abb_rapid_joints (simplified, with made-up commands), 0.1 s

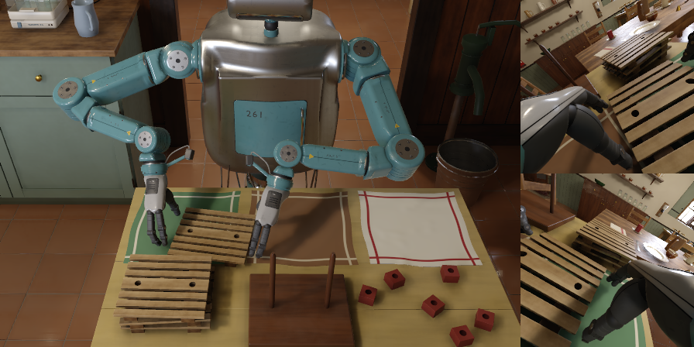R joints 34 74 -46 141 29 -68 85, 422 -257 829, 4 24 -97, 98 -22 -1, 94, tips 15 -8 124, 21 102 126, 4 101 125. L joints 75 20 -86 116 29 -82 92, 458 -34 829, -3 -24 -97, -99 11 0, 94, tips 15 8 124, 21 -101 126, 4 -101 125. Torso joints 228. Base. Camera 1398 -28 1779, -78 0 -62, 0 100 0
T_ROB_R: MoveAbsJ [34.2,73.7,-46.2,140.8,29.5,-67.7,85.4], v10, fine, tool0;
T_ROB_R: g_MoveTo 94.1;
T_ROB_R: Set_thumb [15.1,-7.5,124.1];
T_ROB_R: Set_index [21.1,101.6,125.6];
T_ROB_R: Set_middle [4.1,101.4,125.3];
T_ROB_L: MoveAbsJ [74.7,20.3,-85.5,116.2,28.9,-82.1,92.3], v10, fine, tool0;
T_ROB_L: g_MoveTo 94.0;
T_ROB_L: Set_thumb [15.1,7.8,124.4];
T_ROB_L: Set_index [20.8,-101.3,125.7];
T_ROB_L: Set_middle [4.2,-101.0,125.3];
Set_torso [228.3];
Set_base [0.0,0.0,0.0];

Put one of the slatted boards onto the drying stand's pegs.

T_ROB_R: MoveAbsJ [33.7,72.1,-46.8,140.5,27.7,-68.4,85.6], v80, fine, tool0;
T_ROB_R: g_MoveTo 94.3;
T_ROB_R: Set_thumb [15.4,-8.0,124.6];
T_ROB_R: Set_index [21.3,101.5,125.6];
T_ROB_R: Set_middle [4.1,101.3,125.3];
T_ROB_L: MoveAbsJ [74.0,19.3,-86.0,115.1,27.8,-81.9,92.6], v60, fine, tool0;
T_ROB_L: g_MoveTo 94.1;
T_ROB_L: Set_thumb [15.5,8.3,124.4];
T_ROB_L: Set_index [20.7,-101.2,125.8];
T_ROB_L: Set_middle [4.2,-100.7,125.3];
